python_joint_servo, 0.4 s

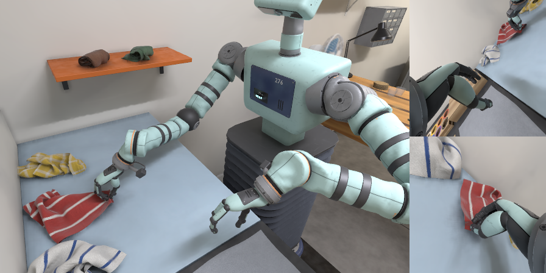R joints 52 5 -16 67 20 -90 70, 649 -102 832, 5 -1 -100, 97 -24 5, 0, tips 14 35 102, 18 48 104, 4 49 104. L joints 28 73 -28 134 53 -68 72, 461 241 936, 24 -7 -97, -94 25 -25, 52, tips 12 -7 105, 18 -71 106, 4 -72 105. Torso joints 236. Base. Camera 729 511 1414, -49 -69 -53, -82 56 3
right.servo_j([0.909, 0.095, -0.287, 1.173, 0.350, -1.573, 1.214])
right.gripper.move(0.000)
right.move_thumb(0.014, 0.035, 0.102)
right.move_index(0.018, 0.048, 0.104)
right.move_middle(0.004, 0.049, 0.104)
left.servo_j([0.481, 1.282, -0.495, 2.337, 0.922, -1.191, 1.258])
left.gripper.move(0.052)
left.move_thumb(0.012, -0.007, 0.105)
left.move_index(0.018, -0.071, 0.106)
left.move_middle(0.004, -0.072, 0.105)
torso.move(0.236)
base.move(0.000, 0.000, 0.000)

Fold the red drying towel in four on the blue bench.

right.servo_j([0.724, 0.227, -0.382, 1.521, 0.495, -1.640, 1.176])
right.move_thumb(0.014, 0.038, 0.101)
right.move_index(0.018, 0.045, 0.103)
right.move_middle(0.004, 0.048, 0.104)
left.servo_j([0.481, 1.280, -0.496, 2.335, 0.921, -1.191, 1.258])
